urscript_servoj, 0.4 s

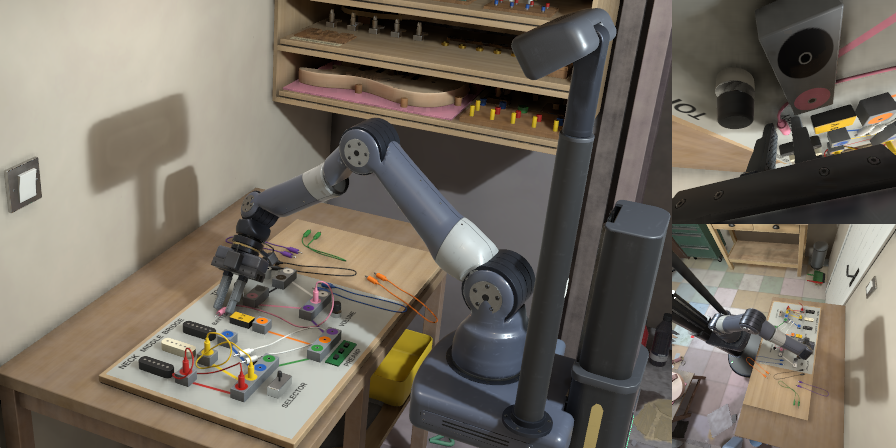R joints 7 60 64 43 67 64, 625 70 34, 2 63 -78, -100 4 0, 20. Torso joints 508. Base. Camera -272 1505 1035, 37 -82 -43, -90 -43 5
servoj([0.1254, 1.0516, 1.1110, 0.7490, 1.1718, 1.1106])
rq_move(209)
set_torso([0.508])
set_base([0.000, 0.000, 0.0000])

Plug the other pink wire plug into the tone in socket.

servoj([0.1257, 1.0547, 1.1101, 0.7489, 1.1709, 1.1097])
rq_move(255)
set_base([0.000, 0.000, -0.0003])
